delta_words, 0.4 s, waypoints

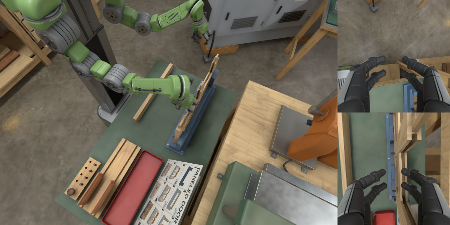R 90 739 390, 22 95 23, 88 -8 -47, 34, tips 18 -25 146, 18 24 146, -18 25 146, -18 -24 146. L 225 803 886, 35 93 10, 82 -25 -51, 34, tips 18 25 147, 18 -25 146, -18 -25 146, -18 25 146. Base. Camera 972, 1 91 42, 100 -1 0

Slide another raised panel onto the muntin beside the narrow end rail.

R left 75 up 5 tipaway 0 close 26t500508498i500487496m500487497r500513497 L right 0 tipaway 0 close 1t500500500i500500500m500499500r500499499 B500500500
